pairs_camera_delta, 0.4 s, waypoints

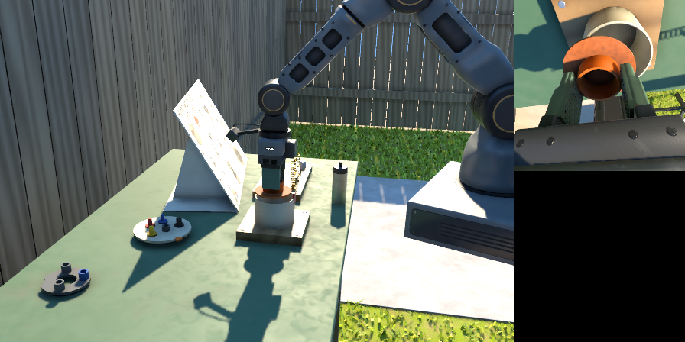R 38 19 1208, -1 94 33, 23 -32 92, 46. Base. Camera 561, 0 -94 -34

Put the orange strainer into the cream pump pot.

position x=+5 y=+13 z=+27 rotation rx=+0.0 ry=+0.8 rz=+0.3 grip=-4 | base forward=+0 left=+0 turn_left=+0.0
